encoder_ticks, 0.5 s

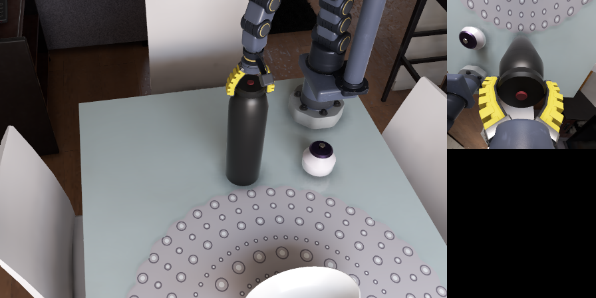R joints -33 4 -3 26 8 21 124, 282 206 302, 0 0 -100, 100 -5 0, 67. Camera 558 1080 1075, -17 -66 -73, -98 21 3
1670,2096,2008,2341,2136,2291,3461,67

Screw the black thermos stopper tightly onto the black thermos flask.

1652,2095,2031,2338,2084,2298,3497,88
